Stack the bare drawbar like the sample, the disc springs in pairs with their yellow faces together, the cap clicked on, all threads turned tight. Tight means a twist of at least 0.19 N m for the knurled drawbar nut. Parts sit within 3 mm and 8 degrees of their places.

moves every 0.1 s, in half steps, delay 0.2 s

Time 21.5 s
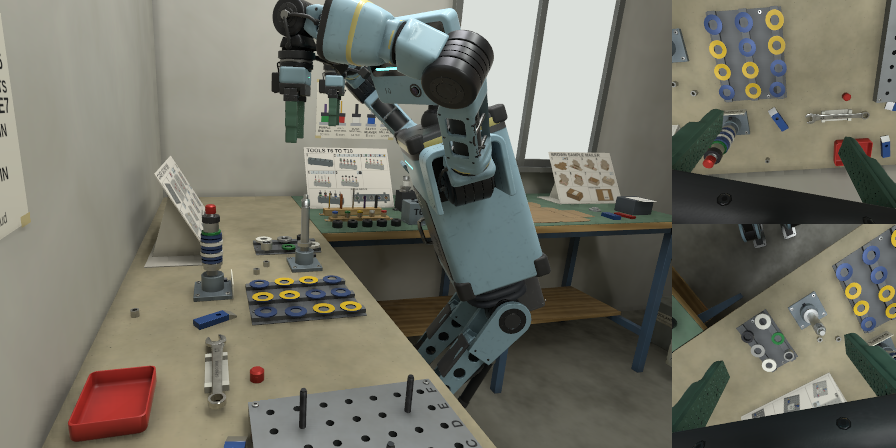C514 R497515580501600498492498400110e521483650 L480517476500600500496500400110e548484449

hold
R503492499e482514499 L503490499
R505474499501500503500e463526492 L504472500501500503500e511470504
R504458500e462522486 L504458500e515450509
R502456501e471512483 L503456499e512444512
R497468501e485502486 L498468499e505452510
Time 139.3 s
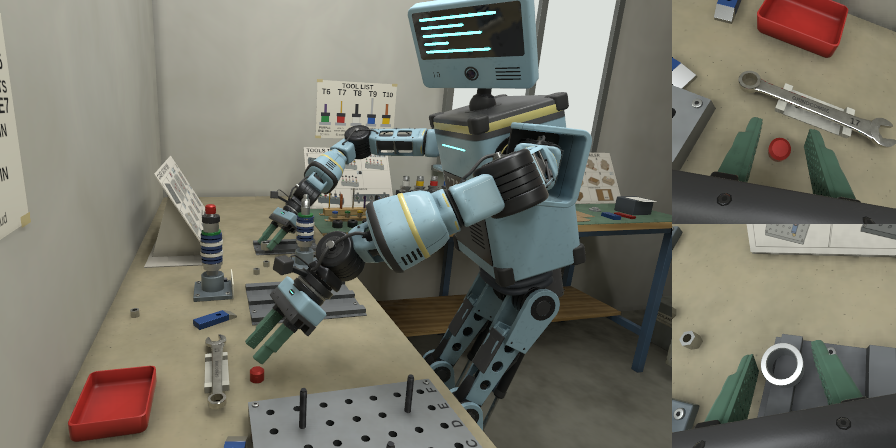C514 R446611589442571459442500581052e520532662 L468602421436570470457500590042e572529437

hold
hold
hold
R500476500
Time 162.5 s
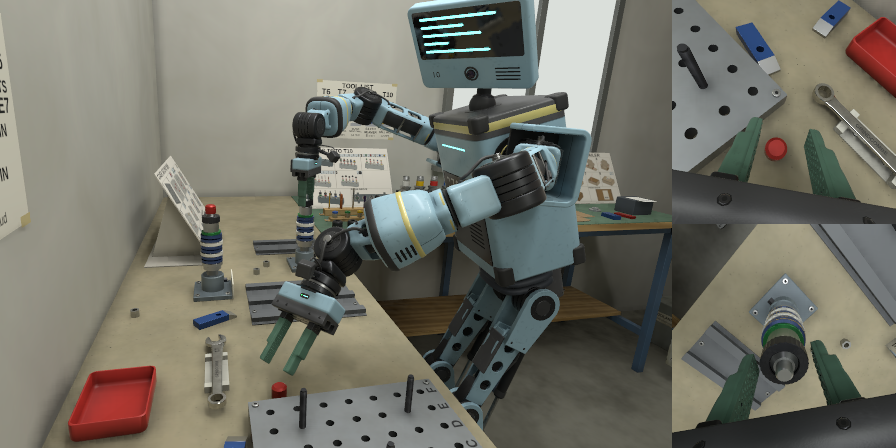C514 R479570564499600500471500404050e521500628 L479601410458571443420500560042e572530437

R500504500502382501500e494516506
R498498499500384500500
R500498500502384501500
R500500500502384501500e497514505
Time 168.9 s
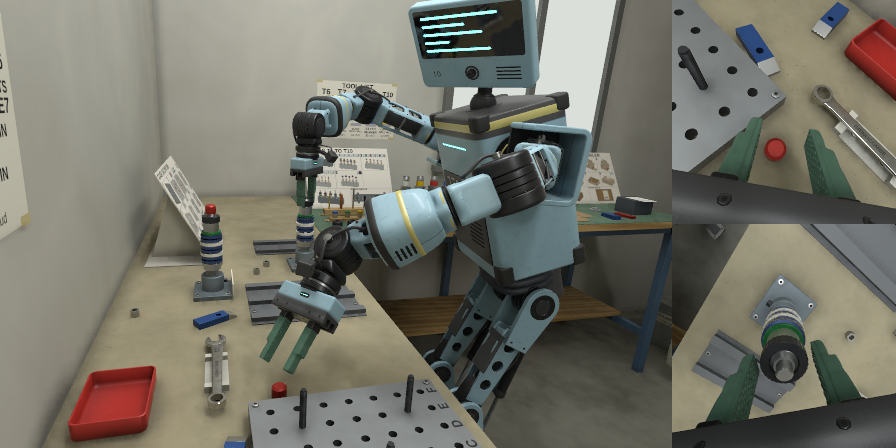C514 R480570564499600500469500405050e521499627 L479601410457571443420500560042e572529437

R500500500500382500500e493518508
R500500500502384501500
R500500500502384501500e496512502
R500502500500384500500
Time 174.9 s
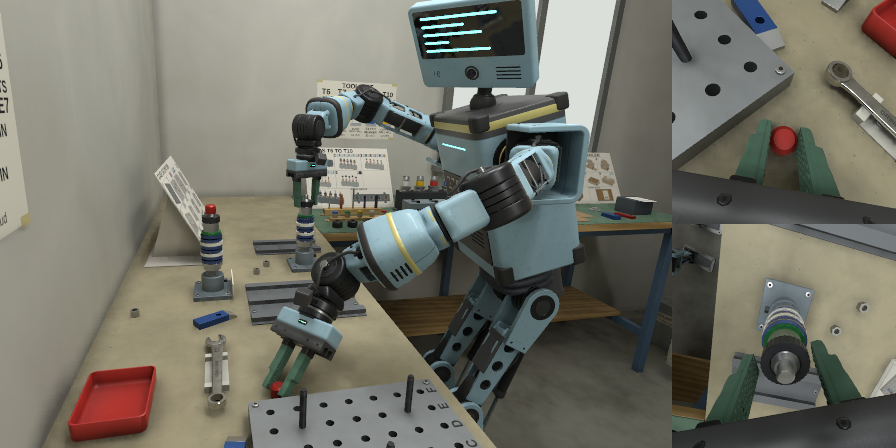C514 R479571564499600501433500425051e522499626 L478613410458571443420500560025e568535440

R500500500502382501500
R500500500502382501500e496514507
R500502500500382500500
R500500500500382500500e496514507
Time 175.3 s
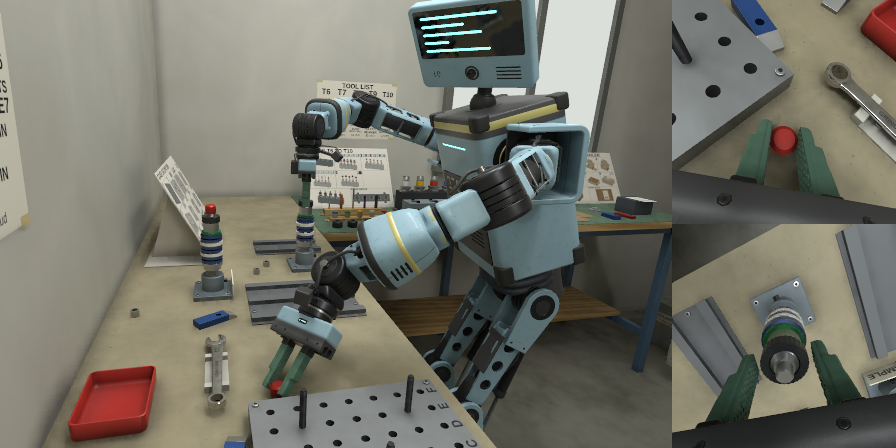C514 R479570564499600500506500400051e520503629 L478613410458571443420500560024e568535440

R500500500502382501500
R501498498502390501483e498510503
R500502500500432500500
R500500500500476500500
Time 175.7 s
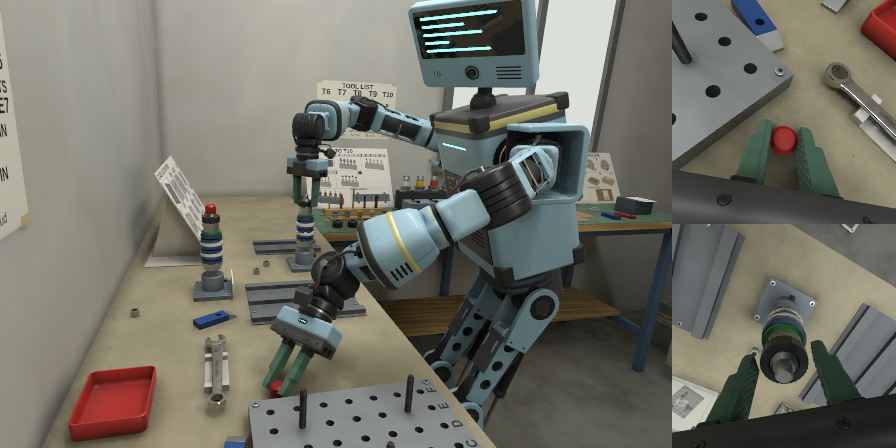C514 R479570564499600500587501451051e519506630 L478613410458571443420500560024e568535440

R500498500500496500500
R500498500500508500500
R500500500500550500492
R500500500500594500500e505486496
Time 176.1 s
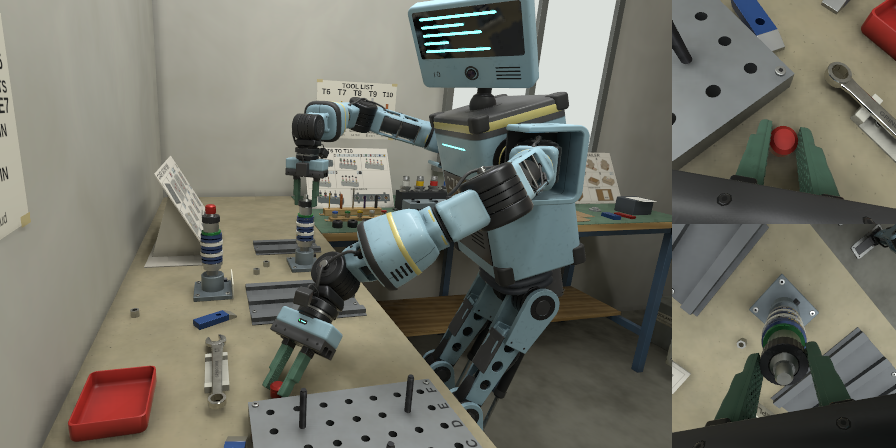C514 R479571564499600500595500470041e519507630 L478613410458571443420500560024e568535440

R500500500498614499500
R500500500498616499500e505484496
R500500500498616499500
R500500500498618499500e507480492
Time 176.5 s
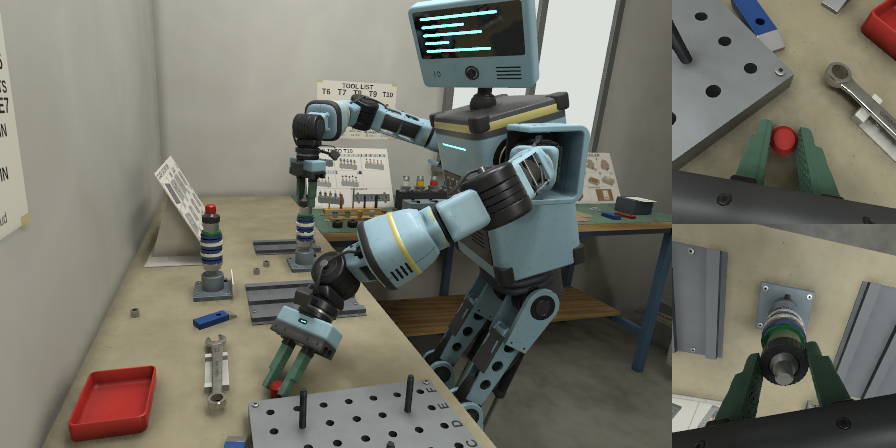C514 R479571564499600500563501422041e519505629 L478613410458571443420500560024e568535440

R500500500498618499500
R500500500498618499500
R499500502498618499500e508478491
R499500502499618502500
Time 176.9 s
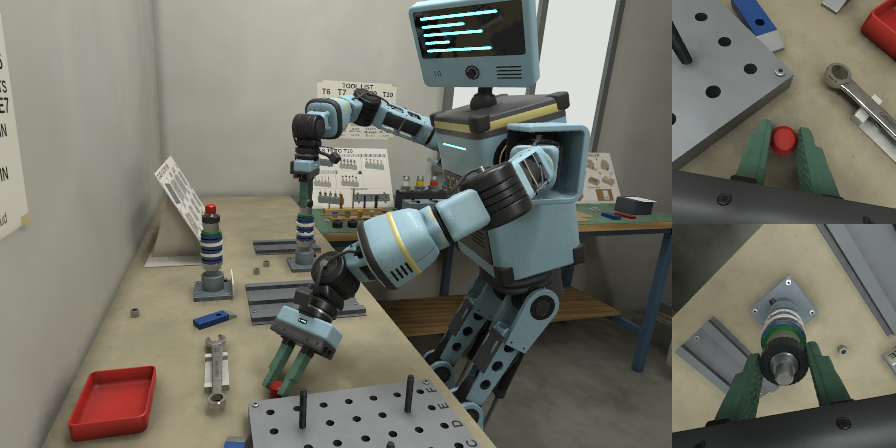C514 R479571564499600500479500402041e521502627 L478613410458571443420500560024e568535440

R499500502500618500500
R499500502500612500500
R501500503500590500500e509482489
R501500503500566500500
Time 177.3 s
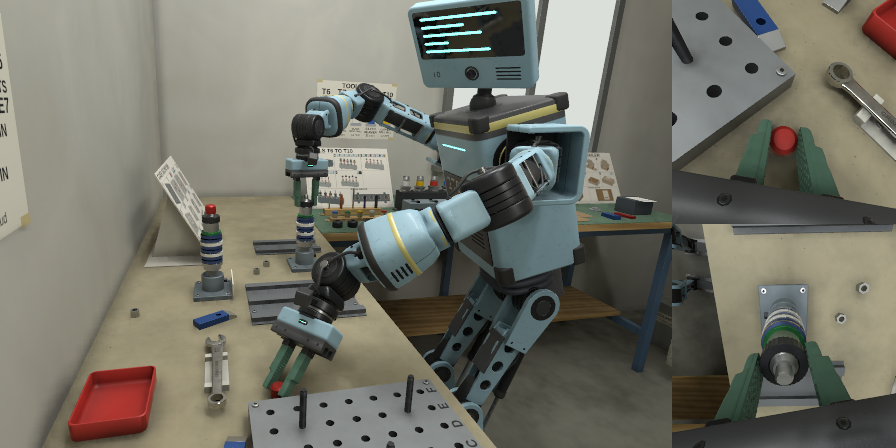C514 R479571564500600500406500465041e522498625 L478613410458571443420500560024e568535440

R501500503500556500500
R501500503500550500500
R501500503500532500500
hold
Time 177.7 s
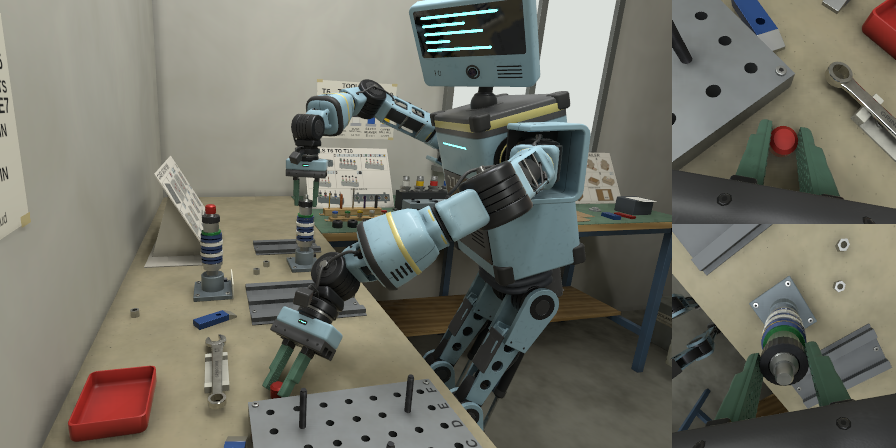C514 R479571564500600500401500514041e523495624 L478613410458571443420500560024e568535440

hold
hold
hold
R502500501500504500519 L500476500
R502496501 L500450500
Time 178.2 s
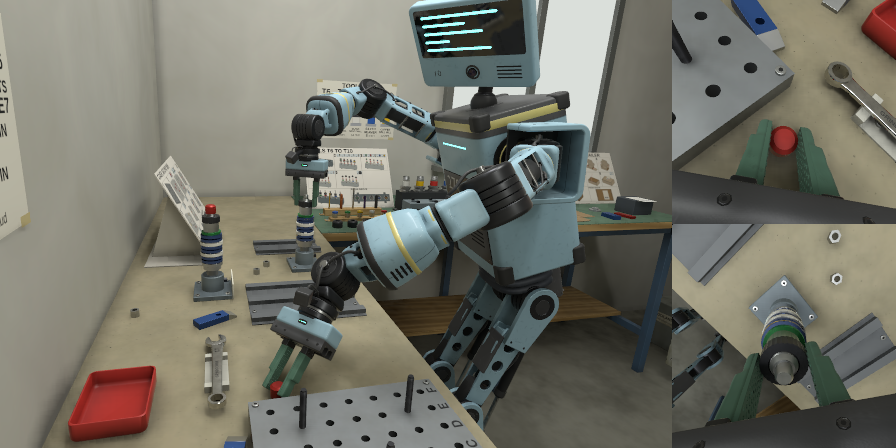C514 R479571564500600500402500522041e524495623 L478613410458571443420500560024e568535440

R500474500 L499424502
R499450502 L500412507
R499432513e514464511 L500408528500504500500
R499426532 L499418553500510500500
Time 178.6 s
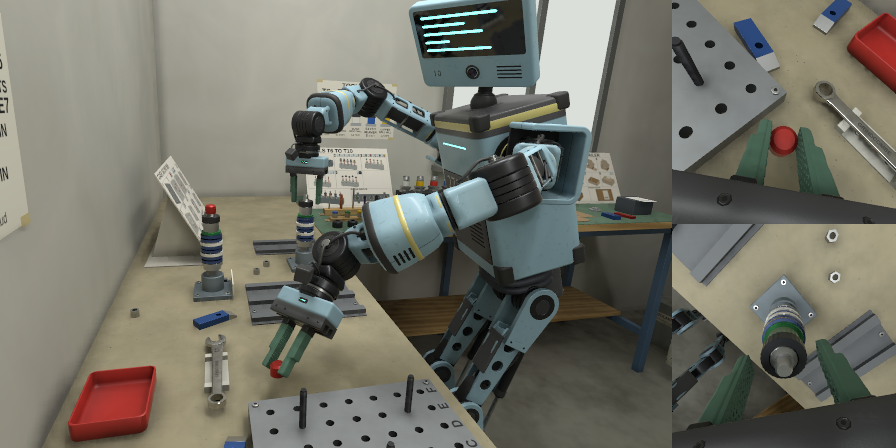C514 R479567564500600500403500523060e524494624 L478601410458571443420500560024e571531438

R498450562 L498438578500516500500
R495480586 L499460595500518500500e507476497
R493496596e510484576 L498472604500520500500e496480502
R495498597e516486575 L497474606500520500500e491484507
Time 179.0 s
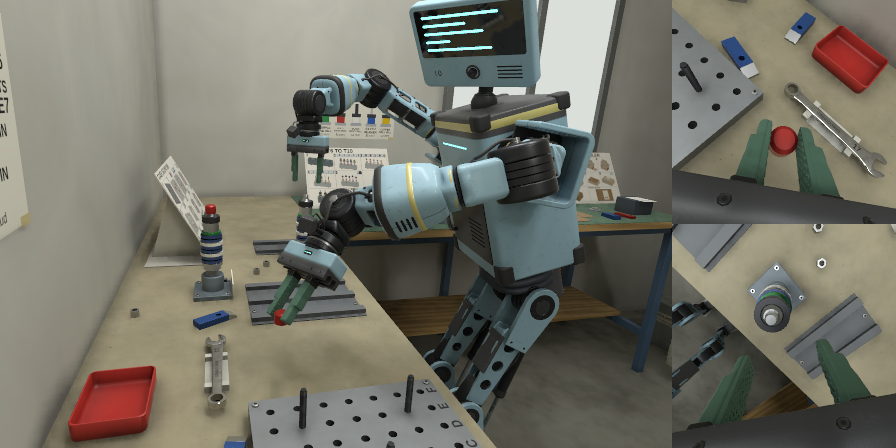C514 R479555574500600500403500524060e527486630 L478585424453571447426500567024e576523435

R496496596e517490576 L497472603500520500500e488484509
R496502596e513502575 L498480604501520498500e482488510
R496498596e513514583 L497476606502520501500e480484514
R496500596e515518579 L499476607500520500500
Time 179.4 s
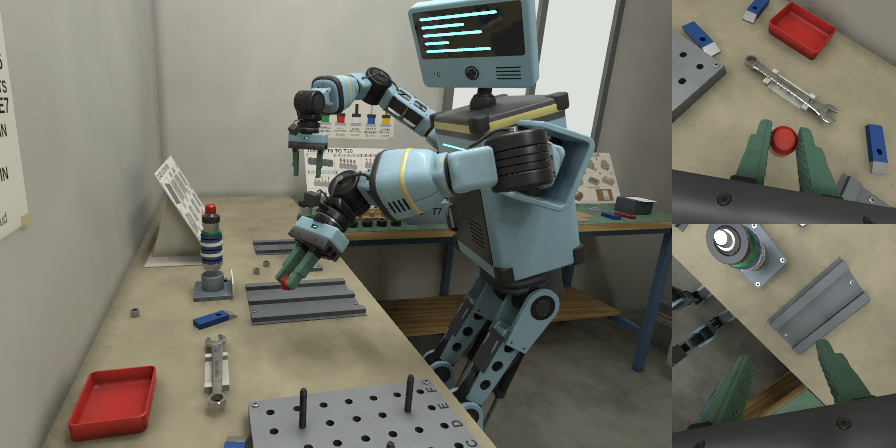C514 R478554595500600500403500523060e530484648 L478579446445570455437500577024e574520436

R494500595e516524575 L500474605500520500500
R495500590e518528571 L500476605501520498500
R496502572 L498476604501520498500
R497500552502500501500 L498474604500520500500
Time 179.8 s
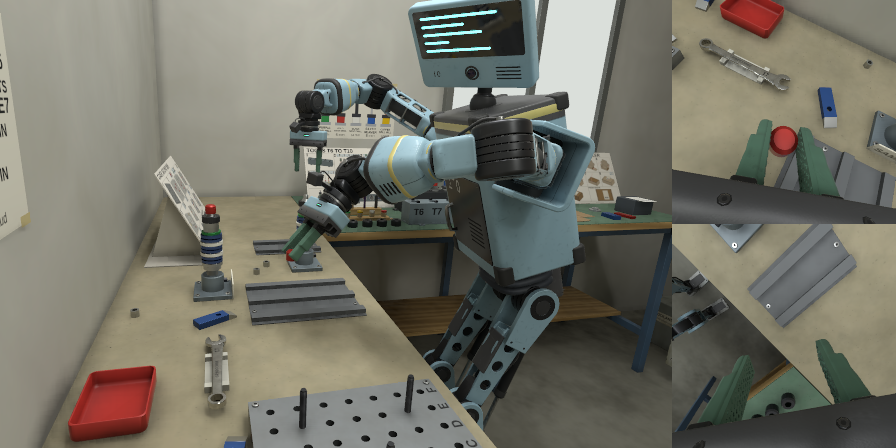C514 R477554616500600500403500523060e533487665 L478574470439570464449500586024e569516440

R500500528 L500478605500520500500
L500476605502520501500
L500474605502520501500e464476541
L500476605500520500500
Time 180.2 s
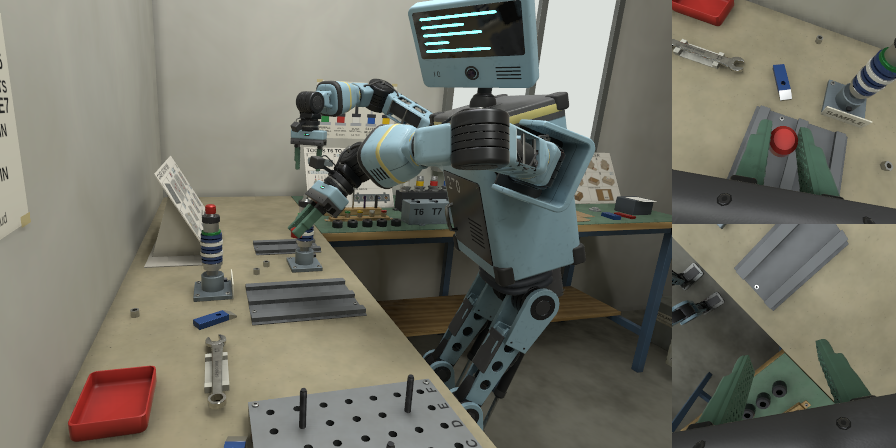C514 R477554626499600500403499523060e536490674 L478568493434571474463500593024e561513447

L500476605500520500500
L500476605500520500500
L500474605500520500500
L500474605500520500500e467478559
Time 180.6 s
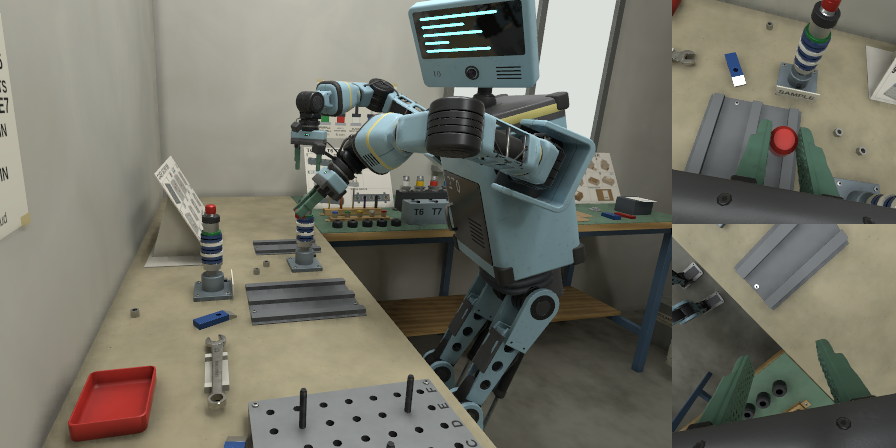C514 R477554626500600500403499523060e536490674 L478563516431571484477500597024e552508457

L500476605502520501500e469478563
L502478606502520501500
L502484606500520500500
L503492604500520500500
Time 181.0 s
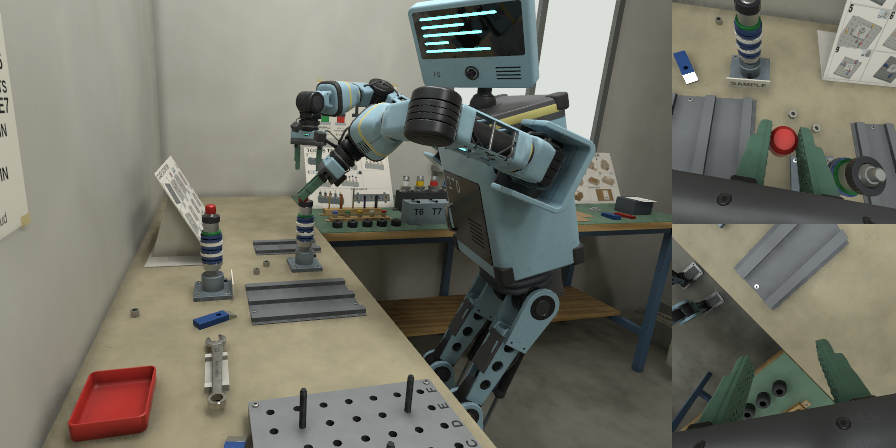C514 R477554626499600500403499523060e536490674 L478558539429571495492500600024e545504470

L502498590500522500500
L502504567500520500500
L500504535502512501500
hold
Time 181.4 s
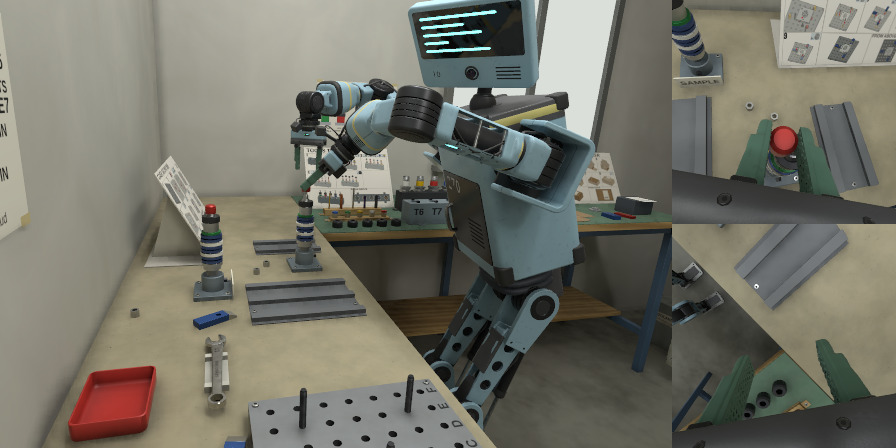C514 R477554626499600500403499523060e536490674 L478556560430571505508501600024e539504484

L500498500
hold
L500500500
hold
hold
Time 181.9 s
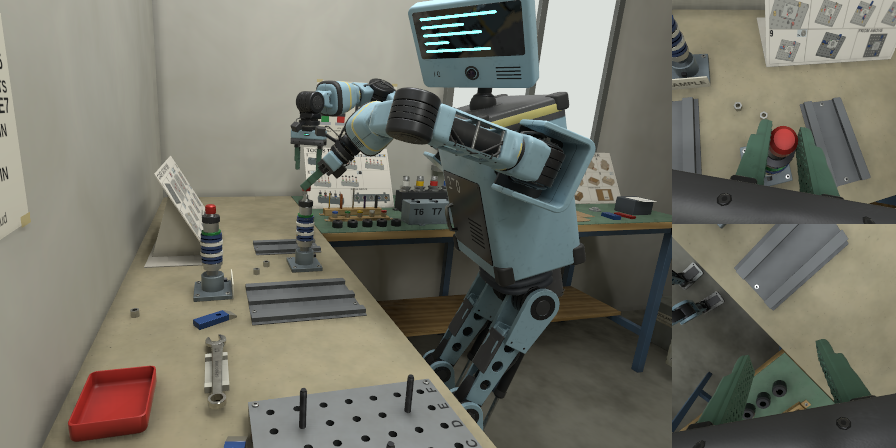C514 R477554626499600500403499523060e536490674 L478557563429570508511500599024e538504486

L501502498
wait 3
L500502500
L500506500
L499510502
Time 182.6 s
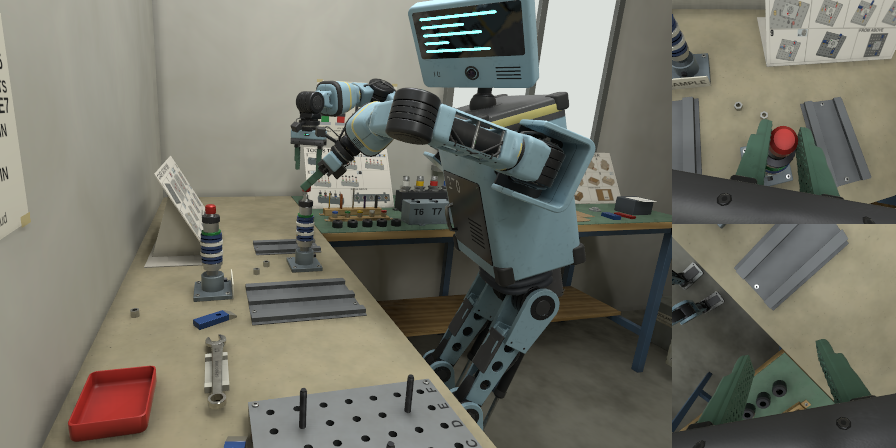C514 R477554626499600500403499523060e536490674 L478557563429570508511500599024e538505486

L499512502
L500512500
L500510500
L500510500
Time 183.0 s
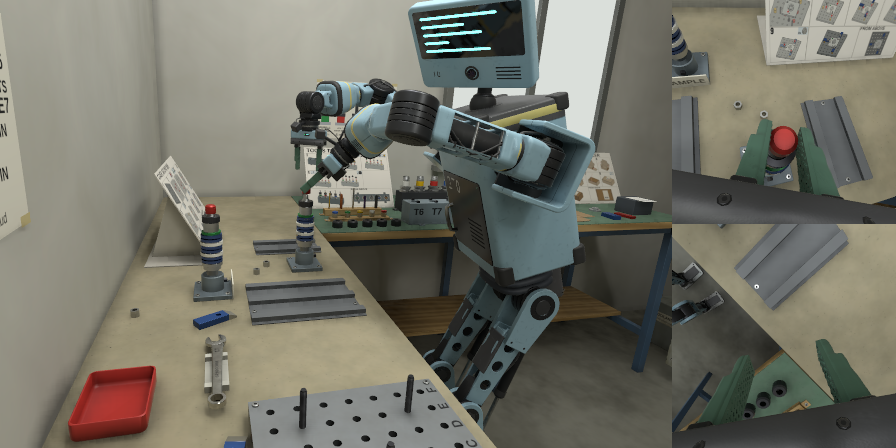C514 R477554626499600500403499523060e536490674 L478559563429570508511500599024e537506486

L500512500
L500512500
L500510500
L502508501
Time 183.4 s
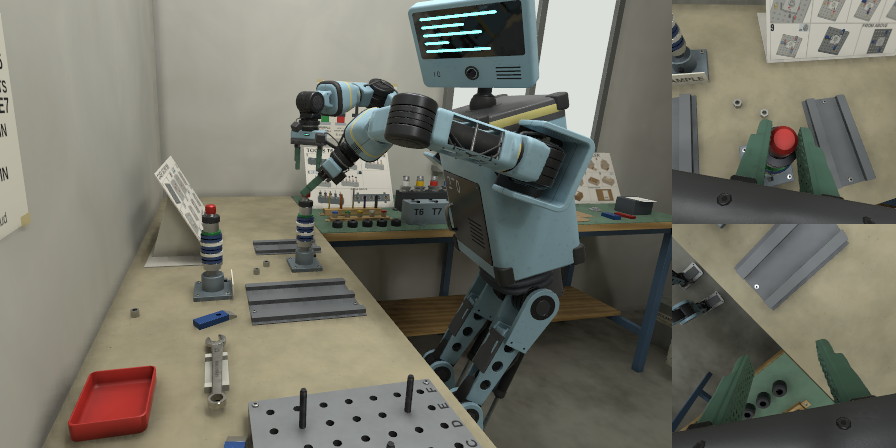C514 R477554626499600500403499523060e536490674 L478561563429570508511500599024e537507486

L502508501
L500500500500500500500
hold
hold
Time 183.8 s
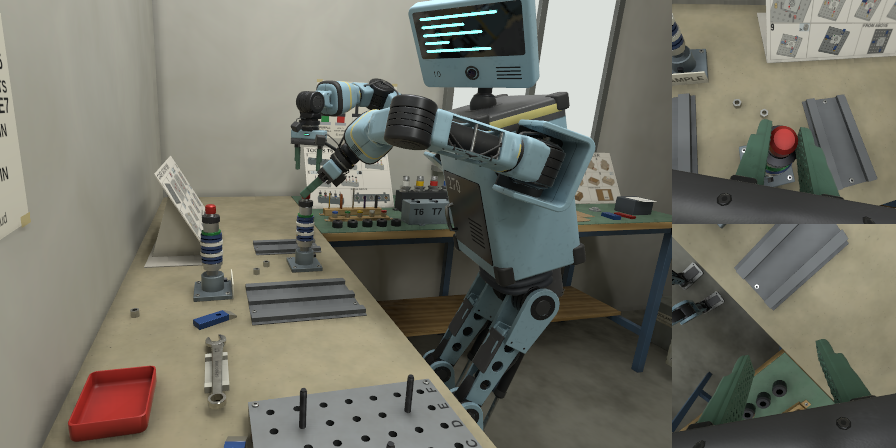C514 R477554626499600500403499523060e536490674 L478562563429570508511500599024e537508486

hold
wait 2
L500500500499500497510
hold
hold
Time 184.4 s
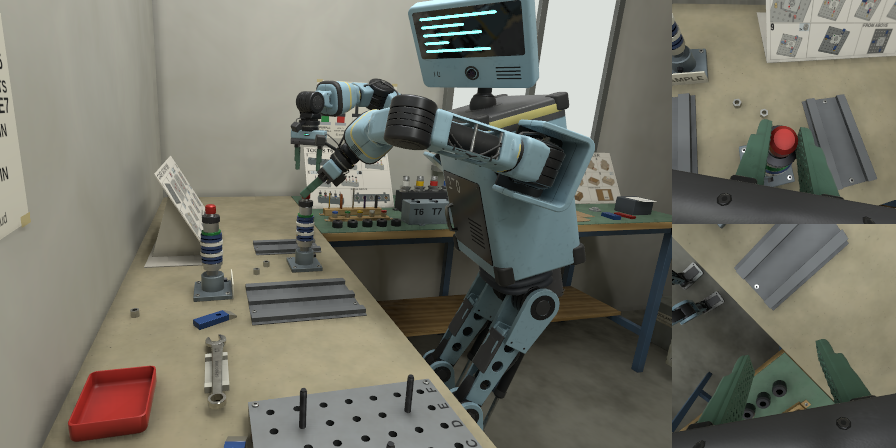C514 R477554626499600500403499523060e536490674 L478562563429570508511500599024e537508486

hold
hold
L503486499
L504468500500500500466
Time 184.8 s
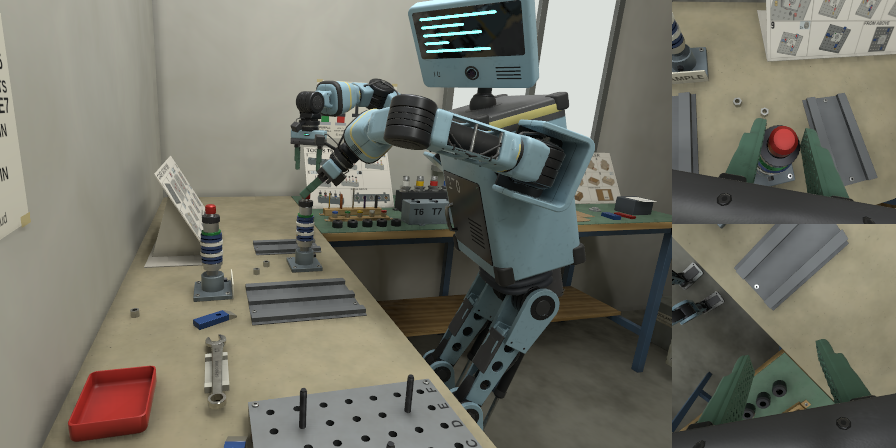C514 R477554626499600500403499523060e536490674 L478562563430571508511500599034e537508486

L504470500
hold
L500500500
hold
